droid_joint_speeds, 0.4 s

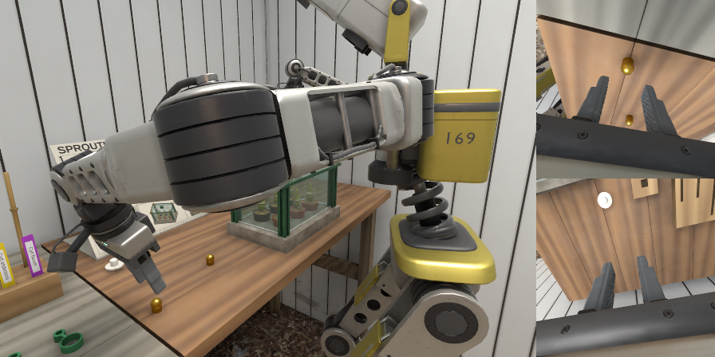R joints 96 84 -71 105 -83 114 -47, 350 -431 1062, 0 0 -100, 94 -34 0, 29. L joints 85 66 -97 91 -72 76 -90, 427 320 866, -11 -33 -94, 94 -33 0, 42. Torso joints 387. Base. Camera 86 687 1156, 31 -92 -25, -95 -31 -2

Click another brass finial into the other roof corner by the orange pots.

[0.00, 0.00, 0.00, 0.00, 0.00, 0.00, 0.00, 0.74, -0.01, 0.00, 0.00, -0.01, 0.00, -0.01, -0.01, 0.62, 0.000, 0.000, 0.000, 0.000]
